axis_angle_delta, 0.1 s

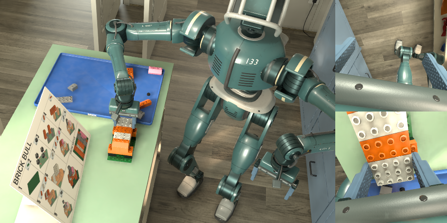R 430 -276 84, -1 0 -100, 48 -88 -1, 63. L 439 330 221, 0 0 -100, 0 -100 0, 110. Base. Camera 1268 391 1335, -59 -34 -74, -56 82 8

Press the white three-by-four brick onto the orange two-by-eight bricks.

right position: 0.0 0.0 -0.7; rotation: 0.15 0.99 0.09 0.4; gripper: 5.3
left position: 0.2 -0.1 0.0; rotation: 0.33 0.94 0.04 0.2
base: 0.0 0.0 0.0
